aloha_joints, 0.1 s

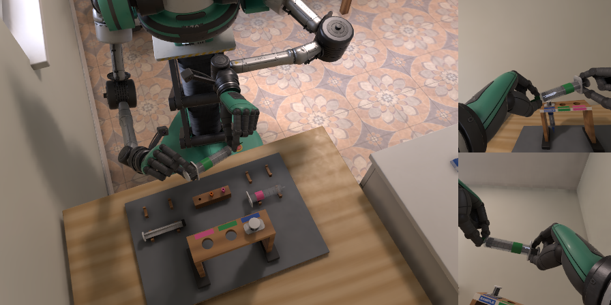R joints 32 10 -10 89 141 -33 -104, 634 -64 290, 68 74 0, 6 -6 100, 3, tips 12 35 124, 17 62 125, 7 45 63, -10 43 56, -21 38 54. L joints 85 37 -85 122 -9 -91 113, 577 46 279, 81 -18 -55, -57 -42 -71, 0, tips 18 -36 124, 20 -56 125, 6 -45 62, -10 -43 56, -22 -42 51. Torso joints 231. Base. Camera 1027 -22 1000, -52 6 -85, 17 98 -3
[1.489, 0.645, -1.486, 2.131, -0.159, -1.586, 1.978, 0.00, 0.018, -0.036, 0.124, 0.020, -0.056, 0.125, 0.006, -0.045, 0.062, -0.010, -0.043, 0.056, -0.022, -0.042, 0.051, 0.558, 0.167, -0.182, 1.552, 2.454, -0.575, -1.822, 0.03, 0.012, 0.035, 0.124, 0.017, 0.062, 0.125, 0.007, 0.045, 0.063, -0.010, 0.043, 0.056, -0.021, 0.038, 0.054, 0.231, 0.000, 0.000, 0.000]

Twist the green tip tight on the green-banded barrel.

[1.485, 0.595, -1.641, 2.065, -0.483, -1.659, 2.007, 0.00, 0.020, -0.056, 0.116, 0.020, -0.036, 0.115, 0.006, -0.045, 0.062, -0.010, -0.043, 0.056, -0.021, -0.042, 0.051, 0.559, 0.211, -0.215, 1.593, 2.434, -0.502, -1.766, 0.00, 0.017, 0.058, 0.115, 0.019, 0.040, 0.116, 0.007, 0.045, 0.063, -0.010, 0.043, 0.056, -0.020, 0.038, 0.054, 0.230, 0.000, 0.000, 0.000]
